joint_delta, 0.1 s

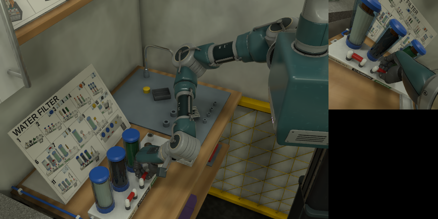R joints 59 26 -106 112 12 -95 118, 450 -21 67, 13 -3 -99, 93 -34 14, 6, tips 14 37 124, 26 58 125, 4 58 125, -10 43 56, -21 41 51. Torso joints 852. Base. Camera 282 708 962, 10 -76 -64, -99 -12 -2

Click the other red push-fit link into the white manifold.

R489497495483490513504494t507544473i494478489m501478488r500500500l500500500 B500500500
